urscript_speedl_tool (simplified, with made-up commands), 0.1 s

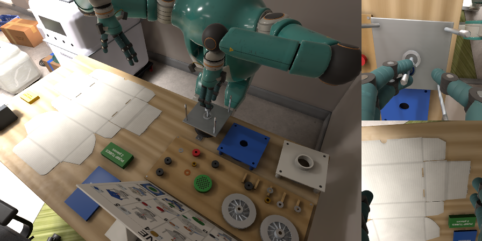R -262 449 710, 0 100 -1, 83 0 -56, 126, tips 0 -75 146, 12 74 147, -12 74 147. L 69 545 540, -1 100 -1, 55 2 83, 24, tips 0 21 145, 12 -19 146, -12 -19 146. Base. Camera 1406, -5 77 64, 100 7 0

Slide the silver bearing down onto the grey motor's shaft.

right: speedl(in_tool([0.000, 0.000, 0.000, 0.00, 0.00, 0.00]), a=5)
right: rq_move(0)
right: set_thumb([0.000, 0.000, 0.000])
right: set_index([0.000, 0.000, 0.000])
right: set_middle([0.000, 0.000, 0.000])
left: speedl(in_tool([0.001, 0.001, 0.044, 0.00, 0.00, 0.00]), a=5)
left: rq_move(195)
left: set_thumb([0.000, 0.000, 0.000])
left: set_index([0.000, 0.000, 0.000])
left: set_middle([0.000, 0.000, 0.000])
set_base([0.000, 0.000, 0.00])
